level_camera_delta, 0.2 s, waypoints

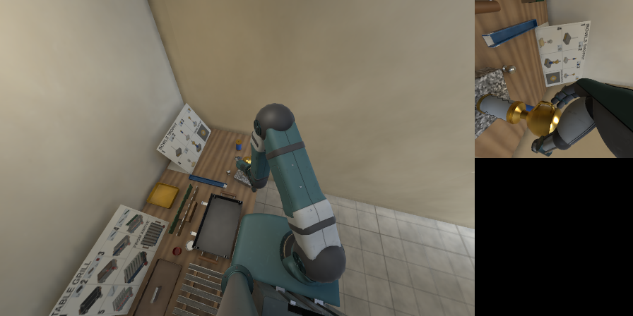R 54 807 464, 32 67 67, -90 0 43, 72, tips 15 2 125, 21 89 125, 4 90 125. Camera 1026, 0 85 52, 100 0 0

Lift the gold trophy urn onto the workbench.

R503506505500500500492t500504500i500495500m500495500
